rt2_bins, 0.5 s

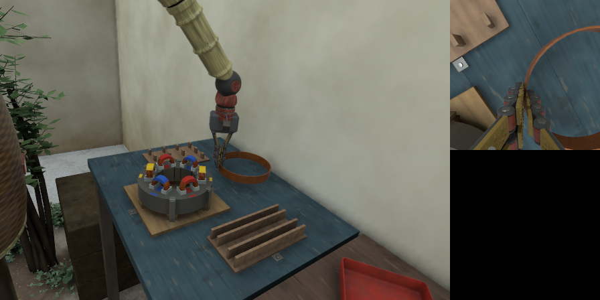R 755 18 58, -1 1 -100, 89 -46 -1, 2. Base. Camera 245 -685 509, 55 72 -42, 82 -56 10

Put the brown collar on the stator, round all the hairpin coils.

0 128 128 135 127 128 128 255 128 128 128
